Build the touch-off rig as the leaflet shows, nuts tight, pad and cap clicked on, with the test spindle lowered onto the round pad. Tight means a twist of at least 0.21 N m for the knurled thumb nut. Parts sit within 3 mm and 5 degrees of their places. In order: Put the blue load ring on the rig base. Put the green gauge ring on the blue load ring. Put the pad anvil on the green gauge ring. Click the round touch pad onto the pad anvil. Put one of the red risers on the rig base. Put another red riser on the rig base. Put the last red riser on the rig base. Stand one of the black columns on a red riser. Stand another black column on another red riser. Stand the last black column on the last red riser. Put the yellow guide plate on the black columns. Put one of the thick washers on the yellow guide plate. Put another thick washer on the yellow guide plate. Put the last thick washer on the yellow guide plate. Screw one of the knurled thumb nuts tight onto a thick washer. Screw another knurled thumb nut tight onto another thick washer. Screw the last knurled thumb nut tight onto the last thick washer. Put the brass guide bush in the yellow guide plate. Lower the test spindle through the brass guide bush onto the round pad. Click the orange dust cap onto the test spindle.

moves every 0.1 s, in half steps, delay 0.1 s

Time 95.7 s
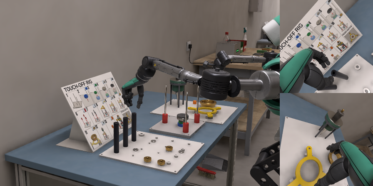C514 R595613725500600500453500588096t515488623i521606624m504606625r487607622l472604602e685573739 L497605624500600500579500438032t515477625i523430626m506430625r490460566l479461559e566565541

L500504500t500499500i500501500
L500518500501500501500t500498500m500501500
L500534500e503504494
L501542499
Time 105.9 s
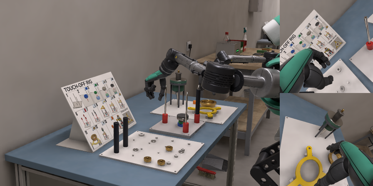C514 R595614725500600500453500588096t515488623i521606624m504606625r487607622l472604602e685573739 L519599633499600501579502438029t515475624i524431625m506431625r490460566l478461559e568559538

L415514424500500500500
L415516424
L420514427
L430512437e499502501
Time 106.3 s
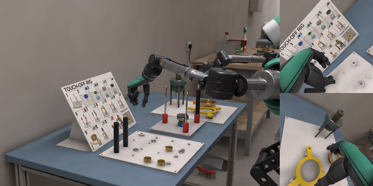C514 R595613725500600500453500588096t515488623i521606624m504606625r487607622l472604602e685573739 L501603618499600501578501438029t515475624i524431625m506431625r490460566l478461559e569563534

L448508453
L467504471
L485504487
L496500496
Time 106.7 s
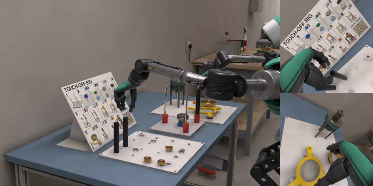C514 R595613725500600500453500588096t515488623i521606624m504606625r487607622l472604602e685573739 L489605608499600501578501438029t515475624i524431625m506431625r490460566l478461559e569563534

hold
hold
hold
L500518500499500499500
L499534501
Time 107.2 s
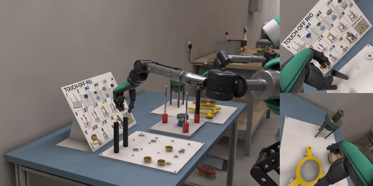C514 R595613725500600500453500588096t515488623i521606624m504606625r487607622l472604602e685573739 L488605607499600501578501438029t515475624i524431625m506431625r490460566l478461559e569563534

L499544501
L500540500
L501534499500498500500
L500524500
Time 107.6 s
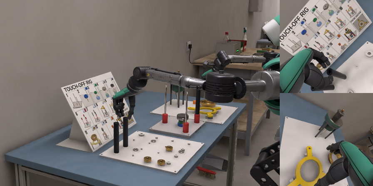C514 R595613725500600500453500588096t515488623i521606624m504606625r487607622l472604602e685573739 L488613607500600500578500438029t515475624i524431625m506431625r490460566l478461559e569566535

L500512500
L500504500
hold
hold
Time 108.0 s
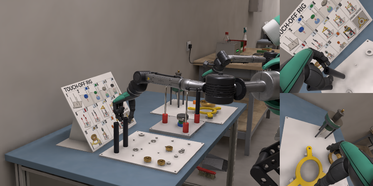C514 R595613725500600500453500588096t515488623i521606624m504606625r487607622l472604602e685573739 L488616607500600500579500439029t515475624i524431625m506431625r490460566l478461559e569567535

Lt500497500i500503500m500503500
Lt500495500i500505500m500505500
Li500505500m500505500
Lt500495500i500505500m500506500
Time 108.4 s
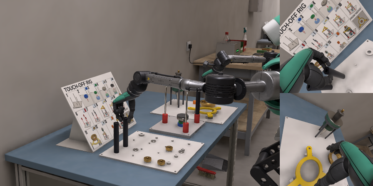C514 R595613725500600500453500588096t515488623i521606624m504606625r487607622l472604602e685573739 L488616607500600500579500439024t515472624i524434625m506434626r490460566l478461559e569567535

Lt500496500i500505500m500506500
Lt500501500i500505500m500506500
Lt500498499i500501499m500502499
Lt501490498i499502499m500503498r500500499l500500499
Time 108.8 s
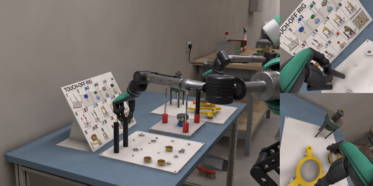C514 R595613725500600500453500588096t515488623i521606624m504606625r487607622l472604602e685573739 L488616607500600500579500439017t515472625i524440626m506440626r490460566l478461559e569567535

Lt502482495i499504498m500505497r500500497l501500497
Lt502480494i499508498m499508496
Lt502482494m499509496r500500497
Li498509497r500500497l500500498
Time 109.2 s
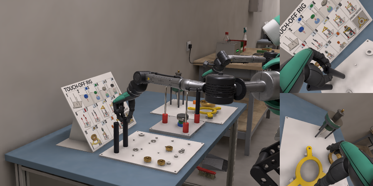C514 R595613725500600500453500588096t515488623i521606624m504606625r487607622l472604602e685573739 L488616607500600500579500439014t515468624i524438625m506439625r491460563l479461557e569567535

Li498510497l500500498
Lr500500497l500499498
Lt501483495r500500497l501499498
L501494501
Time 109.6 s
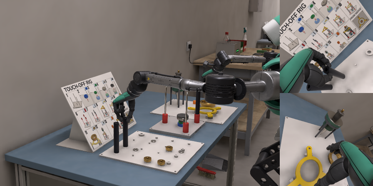C514 R595613725500600500453500588096t515488623i521606624m504606625r487607622l472604602e685573739 L488616607500600500579500439013t515468624i524439626m506440625r491460560l479460554e569567535

L505474509r499499498l500499498
L512452519
L527436543
L542434565r500499499l500499498e492468521
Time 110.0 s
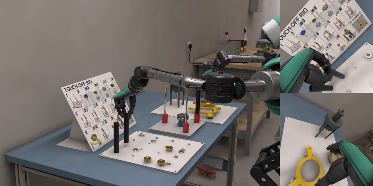C514 R595613725500600500453500588096t515488623i521606624m504606625r487607622l472604602e685573739 L489610610500600500579500439013t515468624i524439626m506440625r490459558l479459552e569566535

L549436578
L548438581
L550444579r500499499
L548440581
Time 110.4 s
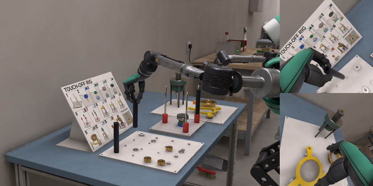C514 R595613725500600500453500588096t515488623i521606624m504606625r487607622l472604602e685572739 L500598625500600500579500439013t515468624i524439626m506440625r490459557l478458551e567560540

L550440579e489468546
L549438578e490464551
L549440578e494466552
L550440579e495464559
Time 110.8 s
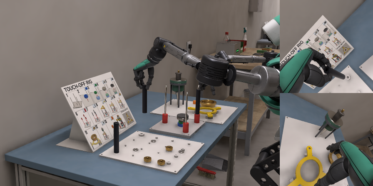C514 R595614725500600500453500588096t515488623i521606624m504606625r487607622l472604602e685573739 L510586642500600500579500439013t515468624i524439626m506440625r490458556l478458550e565554549

L550440579
L550440579
L549440578
L549440578
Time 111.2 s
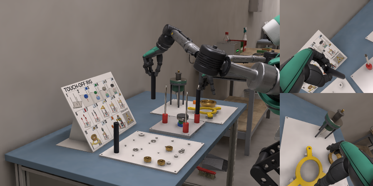C514 R595613725500600500453500588096t515488623i521606624m504606625r487607622l472604602e685573739 L520574658500600500579500439013t515468624i524439626m506440625r490458556l478458550e564547562

L549440578e516464573
L549442578e522462576
L547448574e525468576
L543456566e525476567
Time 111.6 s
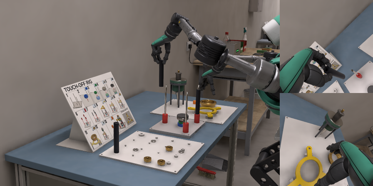C514 R595613725500600500453500588096t515488623i521606624m504606625r487607622l472604602e685573739 L529564672500600499579500439013t515468624i524439626m506440625r490458556l478458550e567540578

L530486543e514490541
L515510522e504500516
L504516504
Li498510496m500507497r499499500
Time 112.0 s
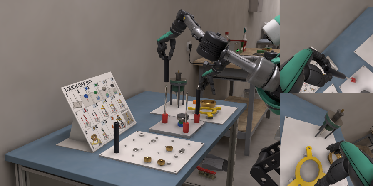C514 R595613726500600500453500588096t515488623i521606624m504606625r487607622l472604602e685573739 L536561682500600499579500439013t515468624i524439626m506440625r490458556l478458550e571537587

hold
hold
hold
L500498500
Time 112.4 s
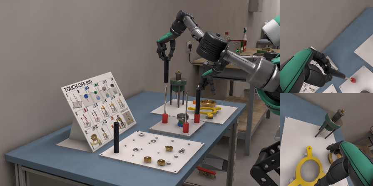C514 R595613725500600500453500588096t515488623i521606624m504606625r487607622l472604602e685573739 L536561682500600500579500439013t514468624i524439625m506440625r489457556l478458550e571538587

L499502499
L500506497
L503508494503500500500
L504508496
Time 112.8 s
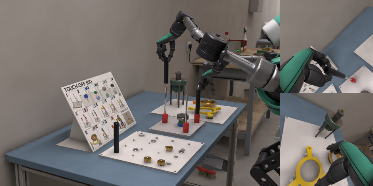C514 R595613725500600500453500588096t515488623i521606624m504606625r487607622l472604602e685573739 L535563682500600500579500439013t514468624i524439625m506440625r489457556l478458550e570538586

L503508497
L500508500
L500508500
L501508499
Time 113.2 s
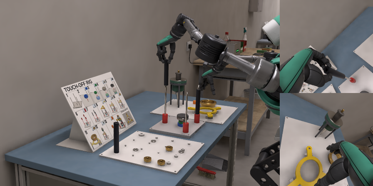C514 R595613725500600500453500588096t515488623i521606624m504606625r487607622l472604602e685573739 L536565682500600501579501439013t514468624i524439625m506440625r489457556l478458550e569539585

L501506499
hold
hold
hold
L503524500
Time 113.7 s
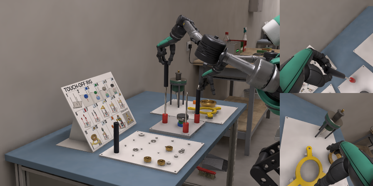C514 R595613725500600500453500588096t515488623i521606624m504606625r487607622l472604602e685573739 L536567682500600501579501439013t514468624i524439625m506440625r489457556l478458550e569540584

L501550499
L500574497
L500578500e488526487
L503584500e489524491
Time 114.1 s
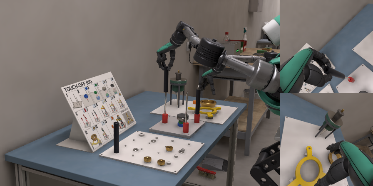C514 R595613725500600500453500588096t515488623i521606624m504606625r487607622l472604602e685573739 L536576682500600501579501439013t514468624i524439625m506440625r489457556l478458550e567544583

L501582499e488526490
L501580499e490528493
L501576499
L500556500t503483494i497511496m500506498
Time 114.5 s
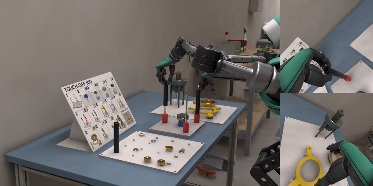C514 R595613725500600500453500588096t515488623i521606624m504606625r487607622l472604602e685573739 L536594682500600501579501439013t514468624i524439625m506440625r489457556l478458550e565550581

L500536500
L501514499
L501502499
hold
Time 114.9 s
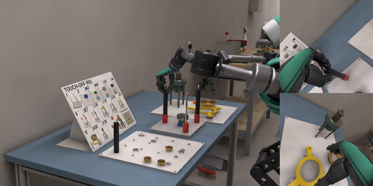C514 R595613725500600500453500588096t515488623i521606624m504606625r487607622l472604602e685573739 L536603682500600501579501439014t514468624i523439625m506440625r489457556l478458550e564553581

hold
Lt501491498i499505499m500503499
L500496500t500500501i500501500m500501500
L500494500t500501500i500499500m500499500
L500486500t500501500i500498500m500498500
L501466499t500501499i500498500m500497500
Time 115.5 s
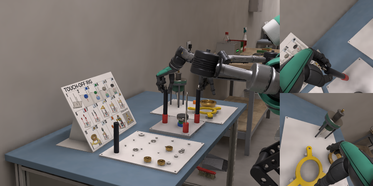C514 R595613725500600500453500588096t515488623i521606624m504606625r487607622l472604602e685573739 L536602682500600501579501439016t514470625i524438626m506439626r489457556l478458550e564553581

L499446496t500502500i500497500m500497500
L488440478t500505500i500495500m500494500r500502503l500502503
L476450457r501503504l500501503
L461476432r500502506l501502506e495494442
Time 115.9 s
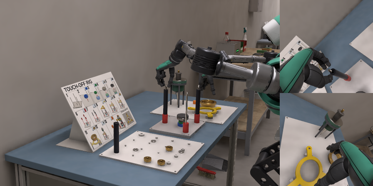C514 R595613725500600500453500588096t515488623i521606624m504606625r487607622l472604602e685573739 L535593680500600501579501439023t514473625i524434626m506435626r489458557l478458551e564550579

L450502415l501501503e495502428
L445514406t501500500r500500503l500500502
L445516406r500500502l500500502
L446518408r500500502
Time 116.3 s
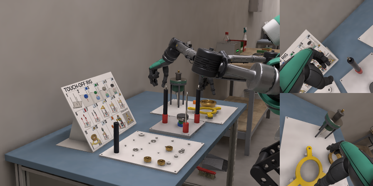C514 R595613725500600500453500588096t515488623i521606624m504606625r487607622l472604602e685572739 L525591664500600501579501439029t514475625i524432626m506432626r490460563l478460556e563551565

L446516408497502500500r500500502
L445516409r500500502l500500502e510514438
L445516409e513514441
L446516408e513514447
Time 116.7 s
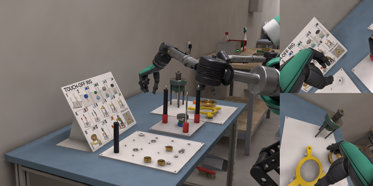C514 R595613725500600500453500588096t515488623i521606624m504606625r487607622l472604602e685572739 L513595645500600500578501438029t515475625i524432626m506432626r490460565l478460558e564555551

L446516408l501501501e514514451
L446516408
L446516408
L445518406
